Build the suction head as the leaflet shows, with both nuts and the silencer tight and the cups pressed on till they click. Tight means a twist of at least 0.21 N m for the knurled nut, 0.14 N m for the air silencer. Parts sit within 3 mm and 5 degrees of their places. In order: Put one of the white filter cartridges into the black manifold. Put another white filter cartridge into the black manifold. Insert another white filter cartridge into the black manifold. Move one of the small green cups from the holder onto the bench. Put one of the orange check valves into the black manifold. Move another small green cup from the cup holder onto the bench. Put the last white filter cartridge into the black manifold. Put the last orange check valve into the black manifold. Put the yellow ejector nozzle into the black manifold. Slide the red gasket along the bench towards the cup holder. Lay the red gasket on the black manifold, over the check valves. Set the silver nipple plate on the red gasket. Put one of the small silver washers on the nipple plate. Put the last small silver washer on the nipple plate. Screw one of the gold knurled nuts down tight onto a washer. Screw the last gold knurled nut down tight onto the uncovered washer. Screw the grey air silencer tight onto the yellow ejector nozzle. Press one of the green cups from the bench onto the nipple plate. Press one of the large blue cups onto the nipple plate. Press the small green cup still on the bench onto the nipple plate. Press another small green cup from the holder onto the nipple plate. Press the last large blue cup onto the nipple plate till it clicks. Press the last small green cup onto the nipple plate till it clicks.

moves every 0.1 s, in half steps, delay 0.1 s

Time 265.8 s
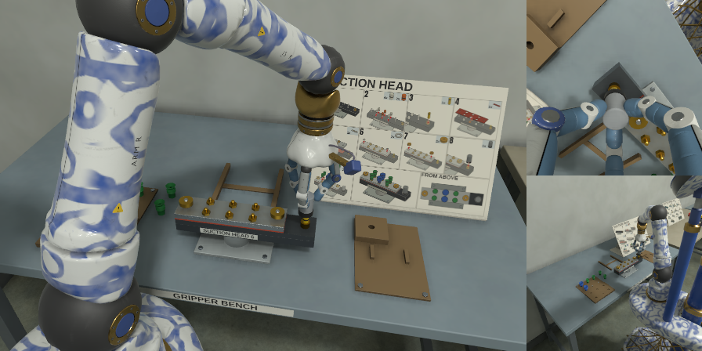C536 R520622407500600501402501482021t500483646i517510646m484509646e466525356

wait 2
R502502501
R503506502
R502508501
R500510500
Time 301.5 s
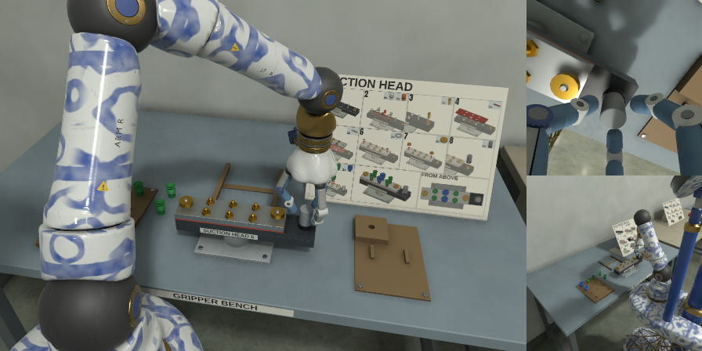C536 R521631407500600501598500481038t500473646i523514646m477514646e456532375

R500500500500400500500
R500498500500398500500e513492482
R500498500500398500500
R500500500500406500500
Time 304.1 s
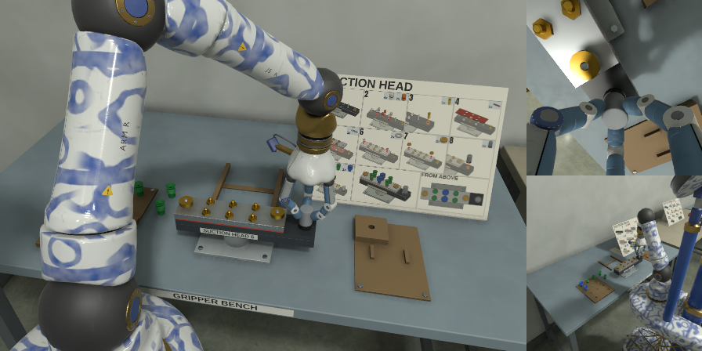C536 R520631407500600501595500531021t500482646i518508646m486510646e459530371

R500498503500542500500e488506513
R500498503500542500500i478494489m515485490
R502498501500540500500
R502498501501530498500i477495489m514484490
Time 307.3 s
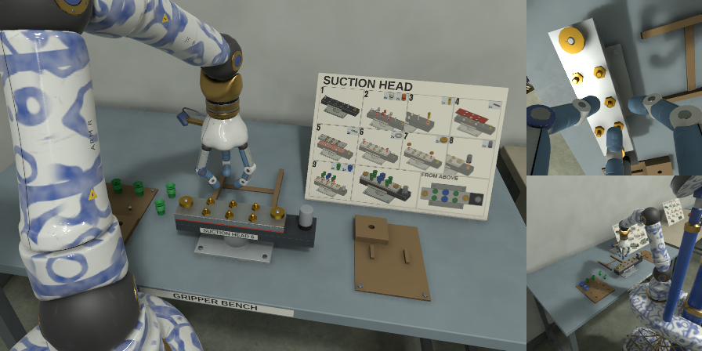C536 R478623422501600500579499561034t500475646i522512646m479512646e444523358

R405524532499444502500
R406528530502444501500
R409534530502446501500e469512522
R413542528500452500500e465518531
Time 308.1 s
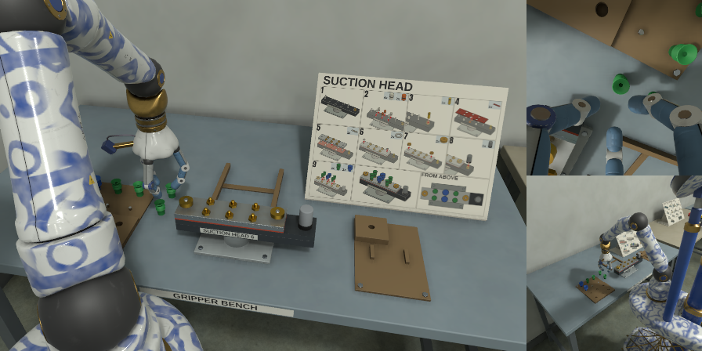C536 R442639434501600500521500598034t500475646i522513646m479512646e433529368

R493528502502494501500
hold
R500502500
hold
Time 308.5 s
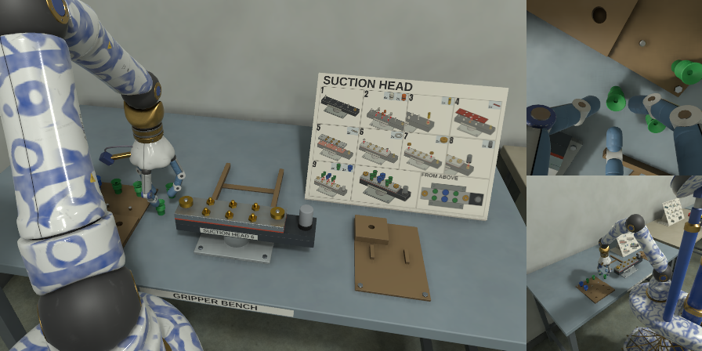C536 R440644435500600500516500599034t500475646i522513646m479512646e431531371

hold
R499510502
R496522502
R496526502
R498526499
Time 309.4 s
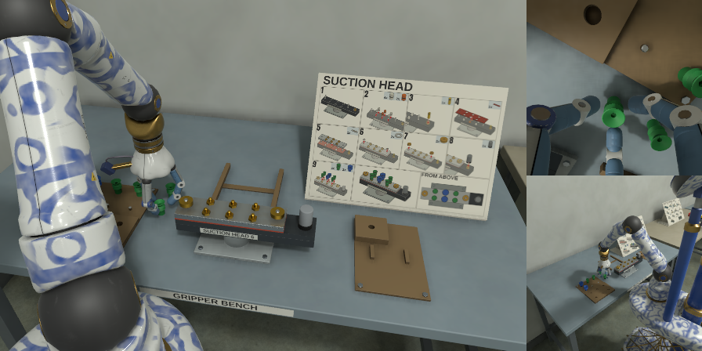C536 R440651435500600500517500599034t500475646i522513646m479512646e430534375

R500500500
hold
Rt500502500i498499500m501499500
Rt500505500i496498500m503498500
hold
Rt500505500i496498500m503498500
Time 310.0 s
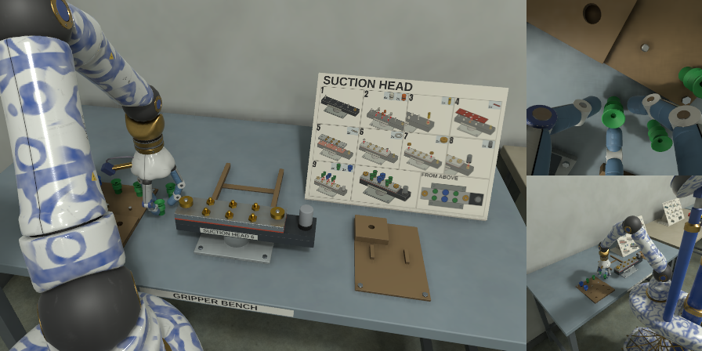C536 R440651435500600500517500599031t500477646i521512646m480512646e430534375

Rt500505500i496498500m503498500
Rt500505500i496498500m503498500
Rt500505500i496498500m504498500
R500496500t500501500i499499500m501499500
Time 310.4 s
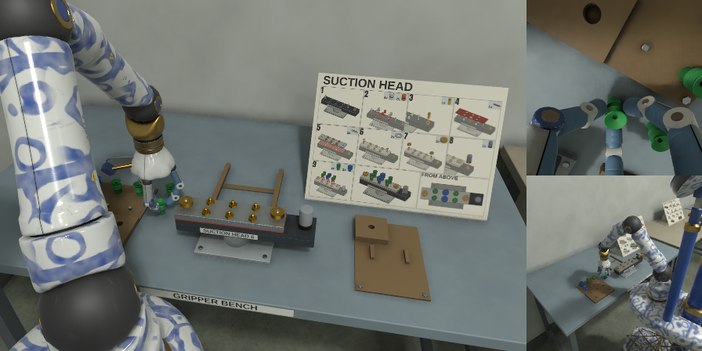C536 R440651435500600500517500599021t500483647i516510647m483510646e430534375

R500492500t500505497i493495496m507496496
R500484500t500510494i487492492m513492492
R501474498t500513493i484491490m516491491
R504460498m514492492
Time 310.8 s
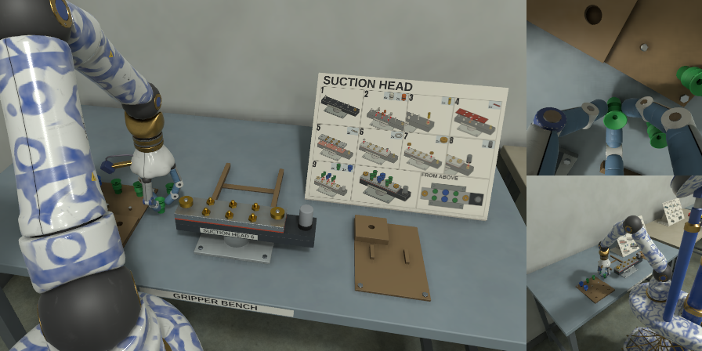C536 R440650435500600500517500599019t500484647i515509646m484509646e430533374

R511446495i485492492
R525432489
R543426479m514491492
R558430471
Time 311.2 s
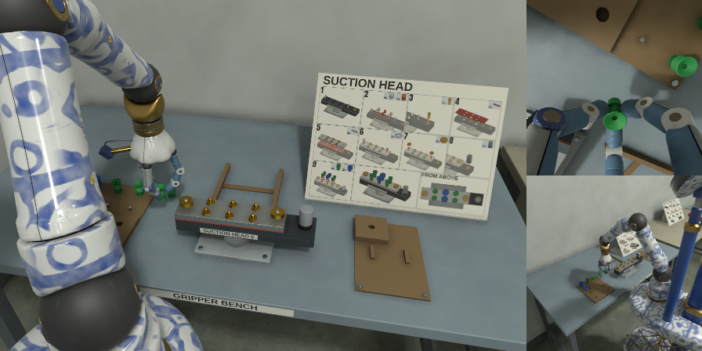C536 R442638434500600501516499599018t500484646i515508646m485509646e433528367

R571440467
R579454463
R583466461
R575484465
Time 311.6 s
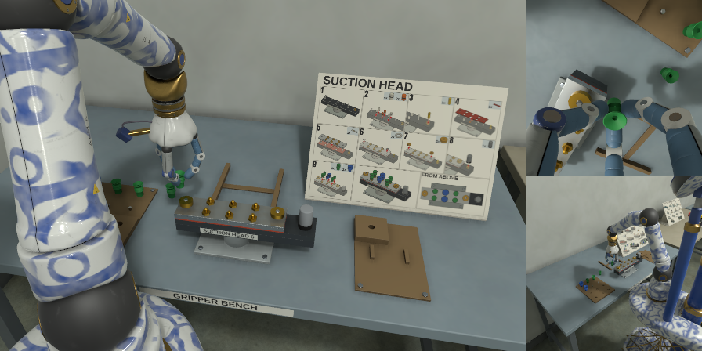C536 R457625427500600501517499599018t500484646i515509646m485509646e441523357

R560498472
R537510483
R521514491
R508512496
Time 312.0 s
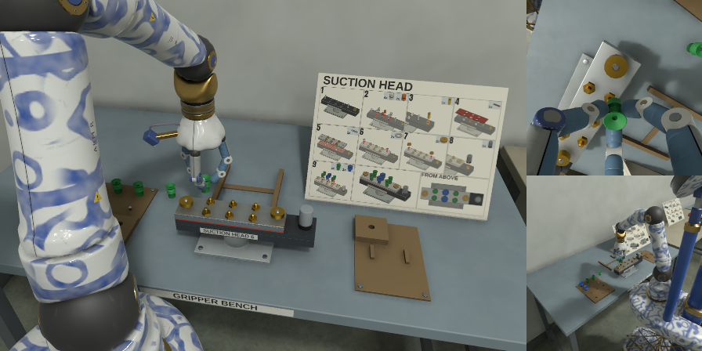C536 R470623420500600501517499599018t500484646i514509646m485509646e445521353

R504508498
hold
hold
hold
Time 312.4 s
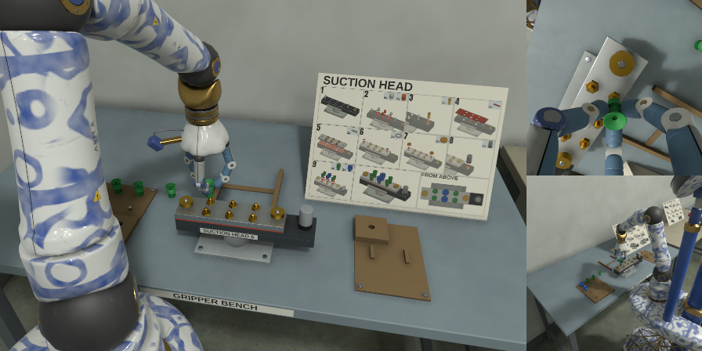C536 R471625420500600500517500599018t500484646i514509646m485509646e445522354

hold
R503502500503500500500
R503504500504500501500
R501506498
R501508498
R500510500
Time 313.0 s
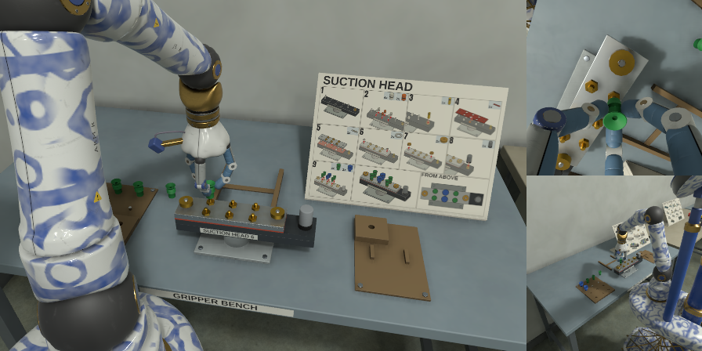C536 R471626420500600502517498599018t500484646i514509646m485509646e446521354

R500510500
R500510500
R500508500
R500508500
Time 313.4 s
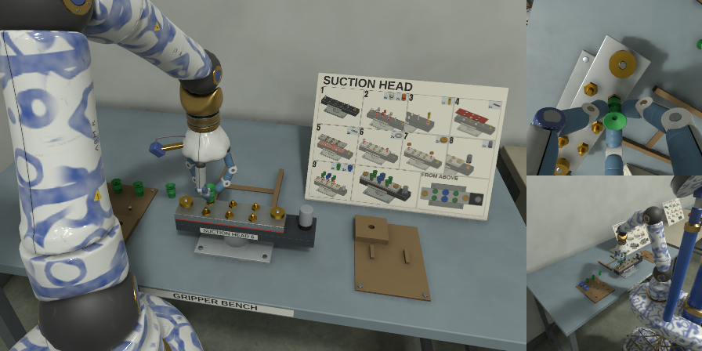C536 R471628420500600502517498599018t500484646i514509646m485509646e446522355

R500506500
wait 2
R500500500
hold
Ri486491492
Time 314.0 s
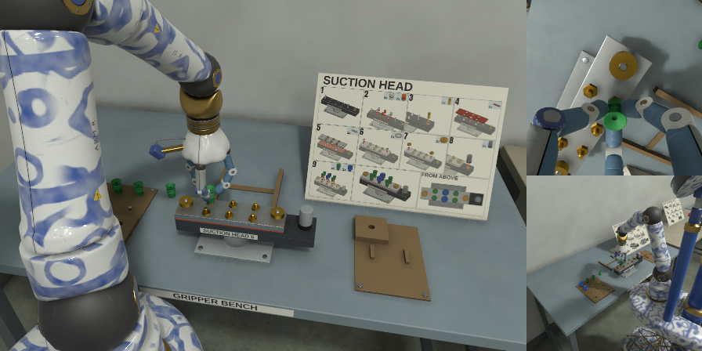C536 R471629420500600502517498599017t500484646i515508646m485509645e445522355

hold
R500500500
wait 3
R500502500t500509496i490494495m510494495
R500504500t500503499i497498499m503498499
Rt500499500i501500500m499500500
Rt500499500i501501500m499501500
R500500500t500498500i501501500m499501500
R500492500t500498500i502501500m498501500
R500480500t500492500i506503500m494503500
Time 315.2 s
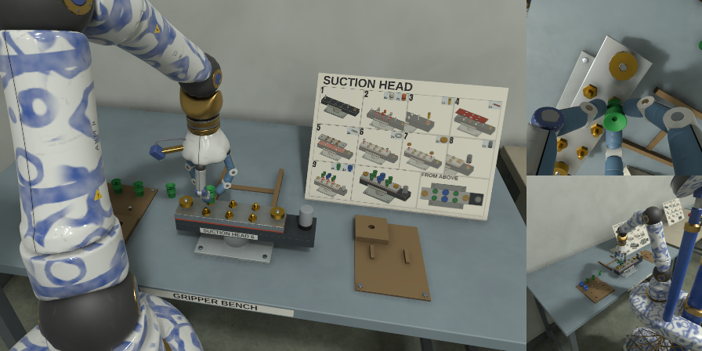C536 R471629420500600502517498599022t500482646i516510646m483510646e445522355

R499470502t500491500i507504500m493504500
R485462504m495503501
R466458510
R435466517500502500500
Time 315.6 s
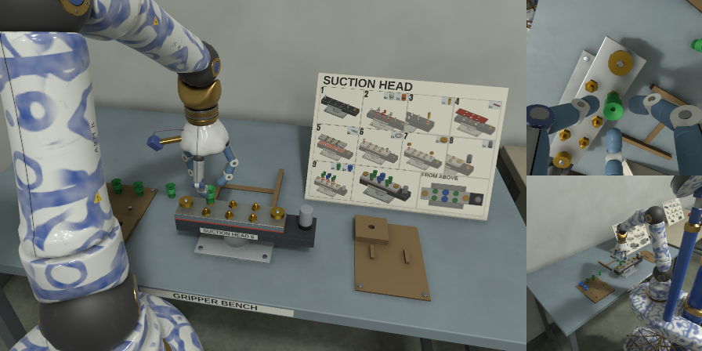C536 R470624420500600503517498599037t500473646i523513646m477513646e446521352

R411482524
R398500527498502499500
R396512528497504500500
R396518528499504502500
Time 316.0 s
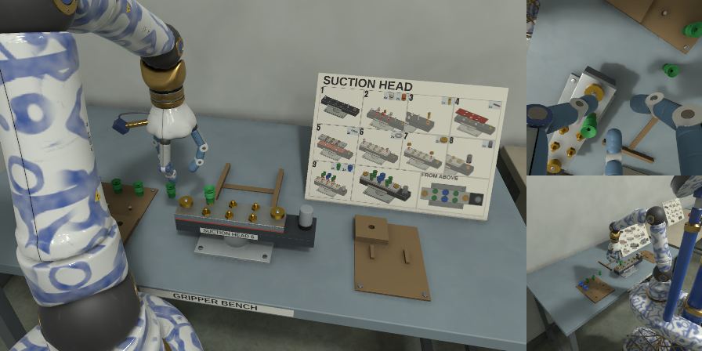C536 R453619425501600502518498598039t500472646i524514646m476514647e443521351

R397522526502504501500
R398528527502504501500
R398532527499504502500
R400534529
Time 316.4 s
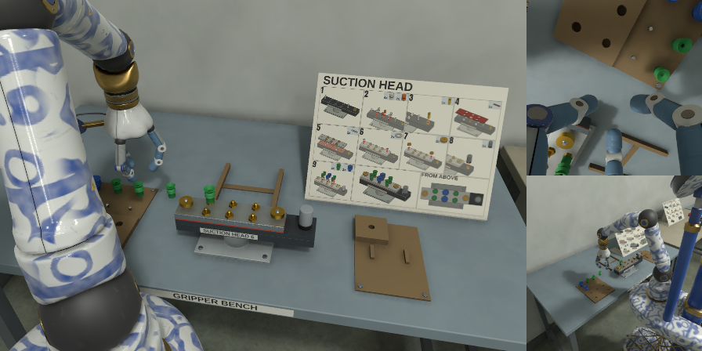C536 R430624431501600501521498598039t500472646i524514646m476514647e434524358

R401538527502502501500
R405542525502504501500e442536535
R408546524
R423546521
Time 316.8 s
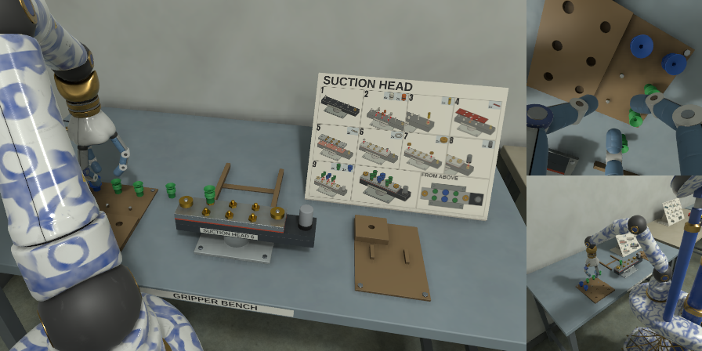C536 R409632437501600500524499597039t500472646i524514646m476514647e423531366

R443542518500502503500
R465534511
R481528506
R493514502
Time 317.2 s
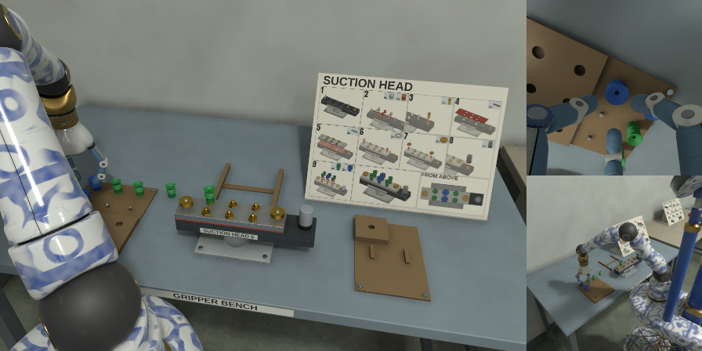C536 R396641440500600500525500597039t500472646i524514646m476514647e415538373

R499504502
hold
hold
R498510499
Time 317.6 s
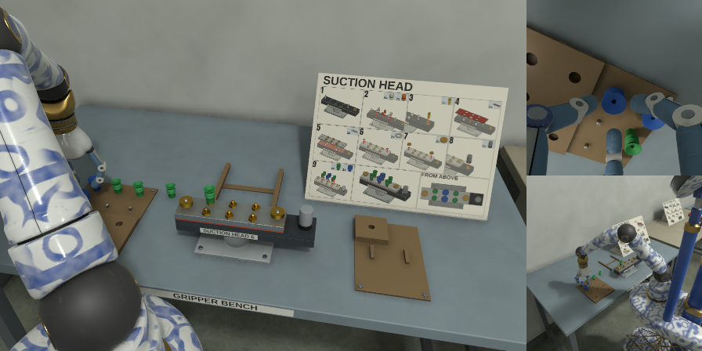C536 R394643441500600500525500597039t500472646i524514646m476514647e414539373

R497520498
R497524498501500498500
R498524499
R500520500
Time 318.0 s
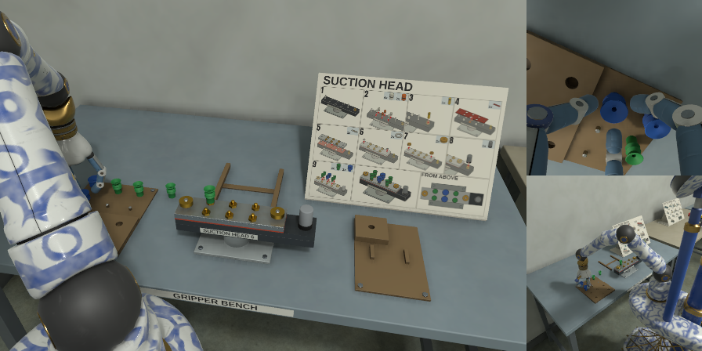C536 R394647440501600501525499597039t500472646i524514646m476514647e413540374

R500512500
R500504500
hold
hold
Rt500504500i497498500m504498500
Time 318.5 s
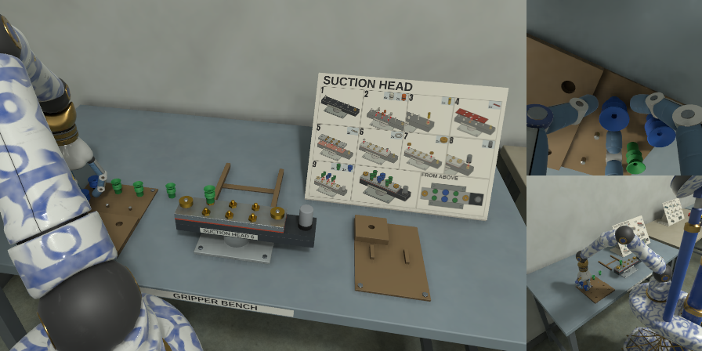C536 R394650440501600501525499597039t500472646i524514646m476514647e412541375

hold
Rt500504500i497498500m504498500
Rt500504500i496498500m504497500
Rt500504500m504497500
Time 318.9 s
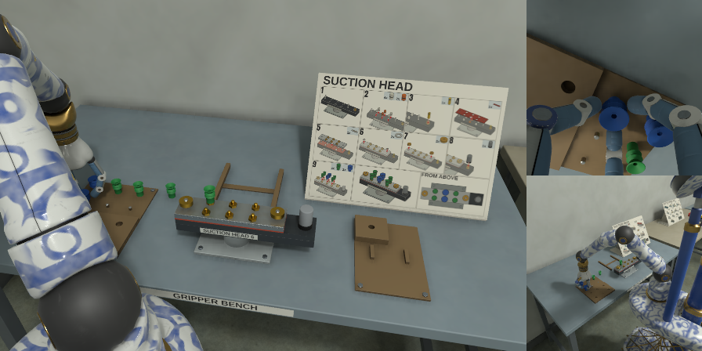C536 R394650440501600501525499597031t500477646i521512646m480512647e412541375

Rt500504500i496498500m504497500
R500496500t500501500i500501500m501500499
R500492500t500505498i494497498m507496497
R500484500t500510496i488493494m513493493
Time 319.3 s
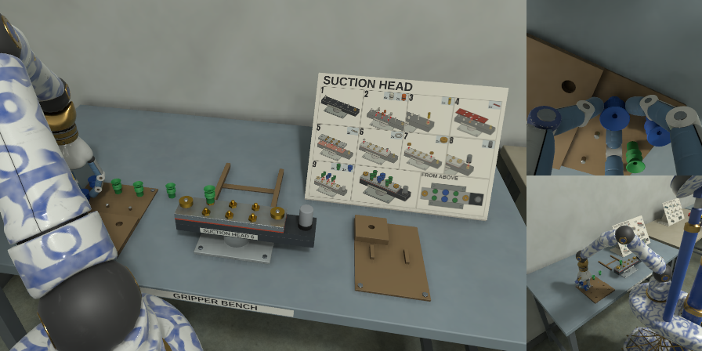C536 R394649440500600501525499597027t500479647i519511647m482511647e412541375

R503474500t500513494i484490491m517490491
R512462497
R525450493
R547442490t500508497i490495496m511493495
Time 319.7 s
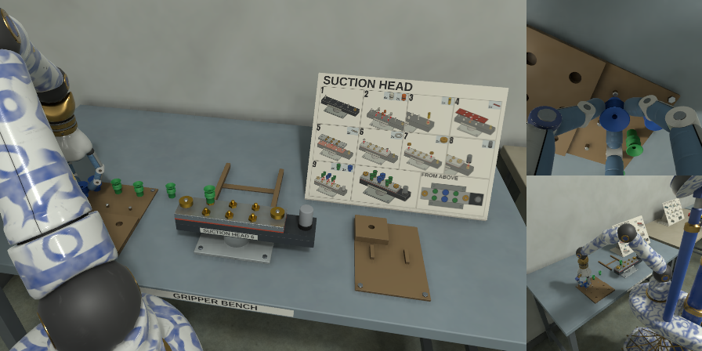C536 R395643440500600501525499597024t500480646i518510646m483510646e414539373

R566438484t500508496i489494495m512493494
R581444480t500510495i488493494m513492493
R588448478497500500500t500511495i486492493m515491492
R594454477t500512495i485492493
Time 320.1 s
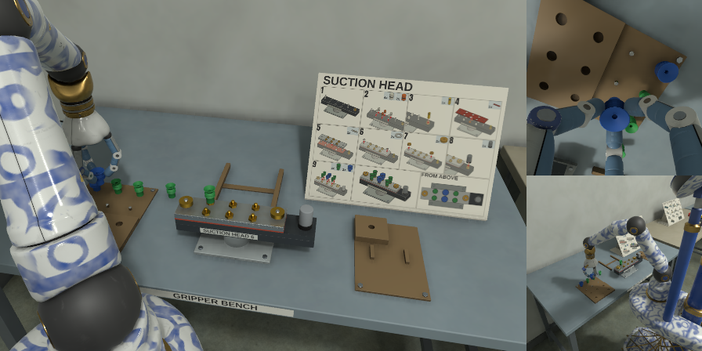C536 R410630436500600501525499597024t500480646i518510646m483510646e423531366

R596460476
R596464476m515490492
R596466476
R596470476
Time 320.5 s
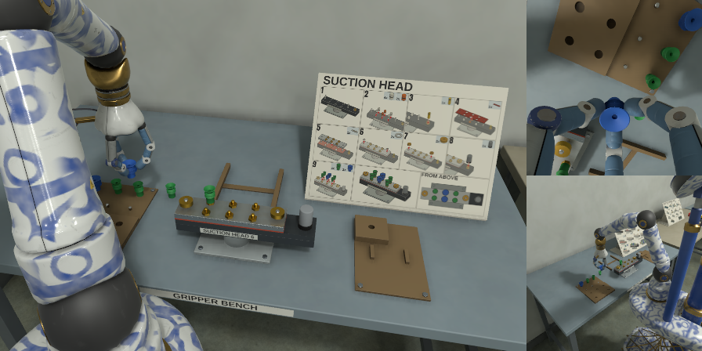C536 R431622431500600501525499597024t500480646i518510646m483510646e434524358

R598474477
R599478476
R599482476
R602488475497500500500
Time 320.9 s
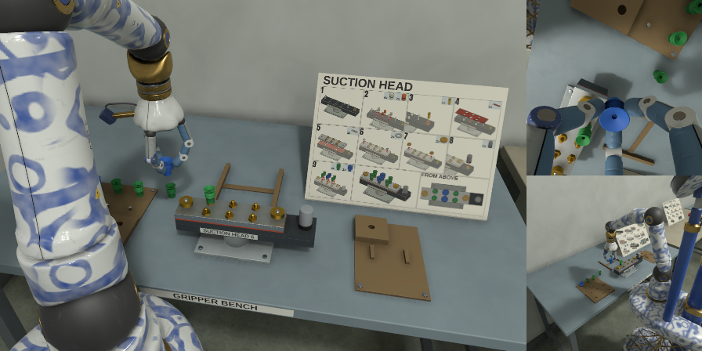C536 R452616426500600501525499597024t500480646i517510646m483509646e442521352

R602494475
R598504477
R593516478t500510496i488493494m513492494
R575532483t500511495i487492493m515491492
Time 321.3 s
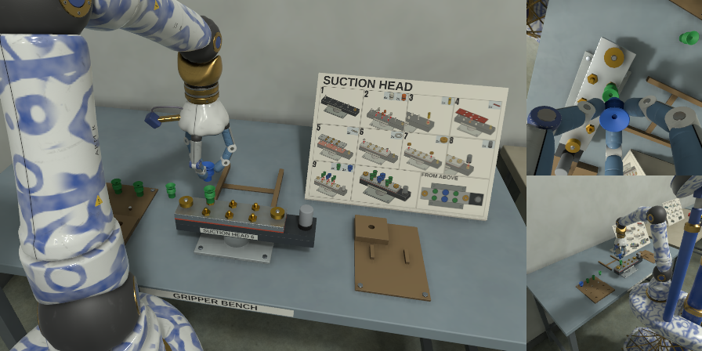C536 R473616420499600500525500597024t500480646i517510646m483509646e447521350

R551540488t500510495i488493494m513492493e499508529
R528538493t500511495i486492493m515491492
R510530497t500512495m516491492
R504518498501502498500t500510496i488493494m513492493
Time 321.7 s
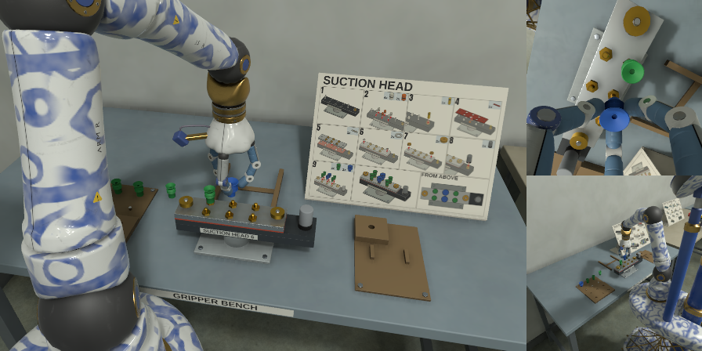C536 R483624418499600500525501597024t500480646i518510646m483510646e448522356

Rt500508497i490494496m511494495
hold
hold
Ri490495495m510493495
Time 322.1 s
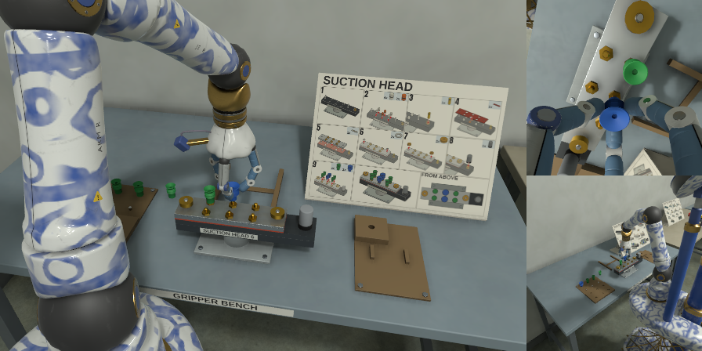C536 R483625418500600500525500597024t500480646i518510646m483510646e448523357

hold
R502502501
R502506501
R500508500
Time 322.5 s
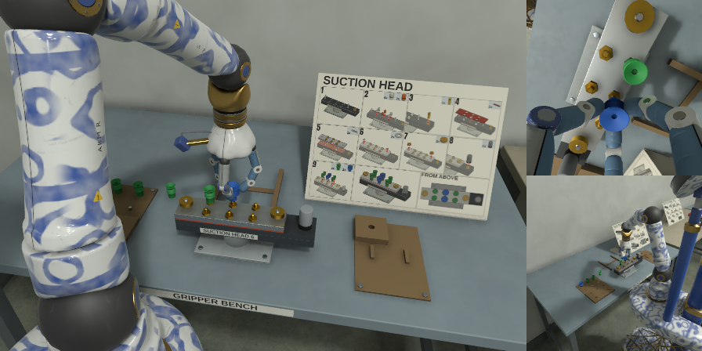C536 R484626418500600500525500597024t500480646i518510646m483509646e448523357

R500508500
R500508500
R500508500
R500508500
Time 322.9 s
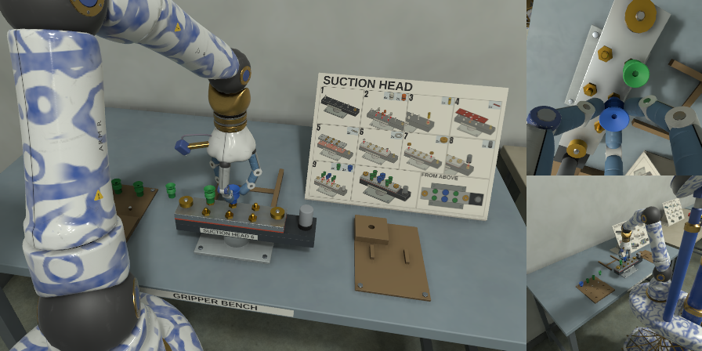C536 R483628418500600500525500597024t500480646i518510646m483509646e448523358

R500508500
R500508500
R500506500
Rt500510495i489494494m512493494
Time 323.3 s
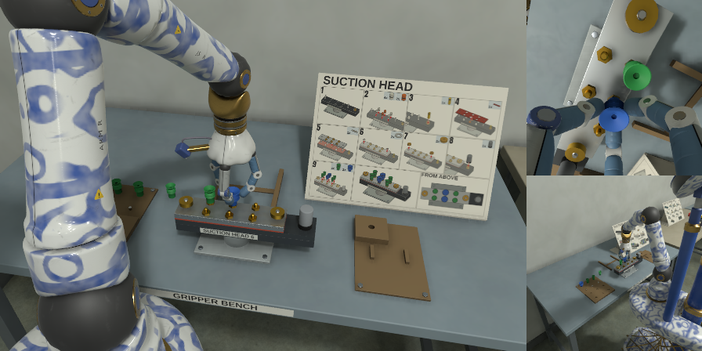C536 R483629418500600500525500597024t500480646i518510646m483509646e448523359

Rt500511495i487493494m514492493
Rt500513494i486492493m515491492
R500500500
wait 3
Rt500511495i488493494m513493493
R500502500t500505498i495497498m506497498
Rt500499500i501500500m499500500
Rt500499500i501501500m499500500
R500498500t500498500i501501500m499501500
R500492500i501501500m499501500
R500482500t500499500
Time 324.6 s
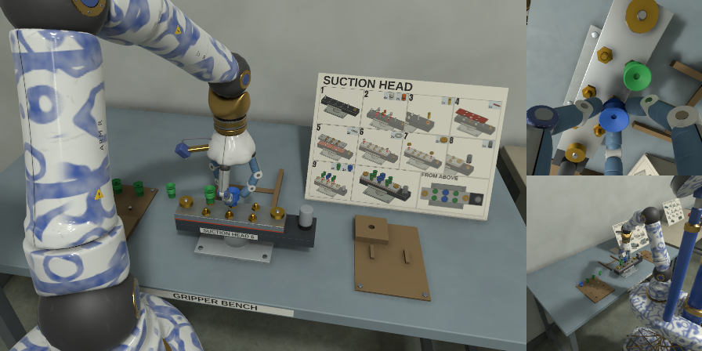C536 R483629418500600500525500597029t500477646i519511646m481510646e448523359

R499472502
R486464512
R470466525m499501500
R448482541t500499500i501501500m498501500
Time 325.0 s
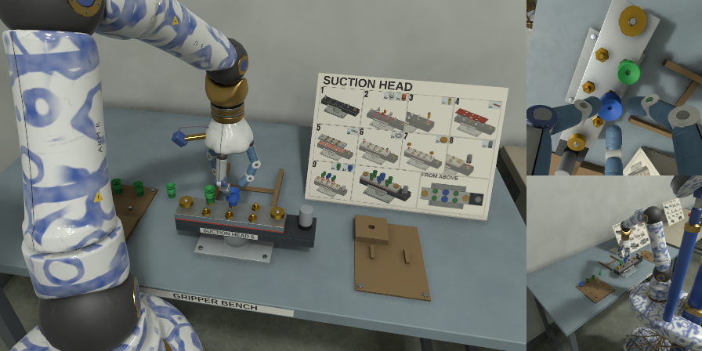C536 R481623420500600500525500597030t500477646i520511646m480511646e448522356

R432500557i501501501
R422514562t500499500m499501500
R421526561
R424534561i501500500
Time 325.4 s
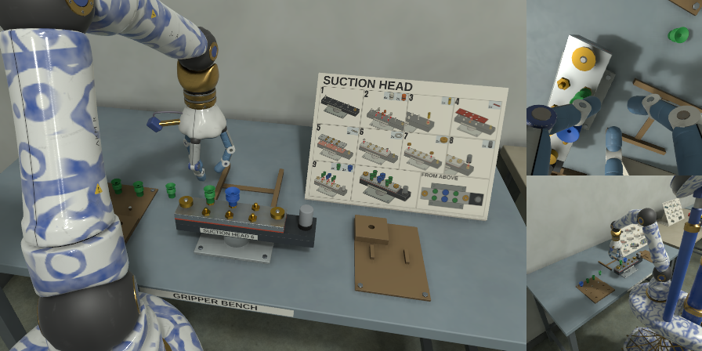C536 R469623430500600500525500597033t500476646i521512646m479512646e443524362

R426540560
R429548557
R435554552
R448556541
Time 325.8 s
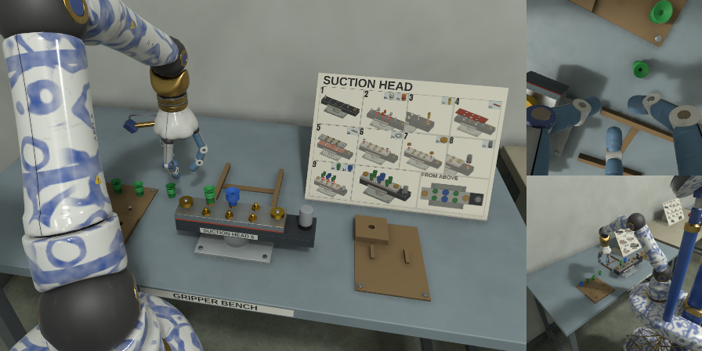C536 R451633444500600499525501597033t500476646i522512646m479512646e436531373

R464552528
R481542516
R491530509
R498516503
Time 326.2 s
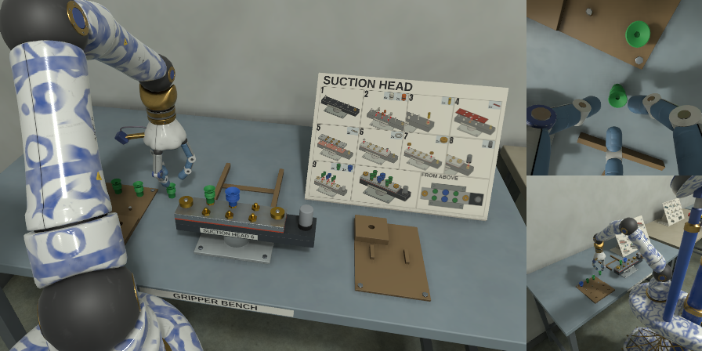C536 R444643450500600499525501597033t500476646i522512646m479512646e432538381

R500506500
hold
hold
R497510500501498498500
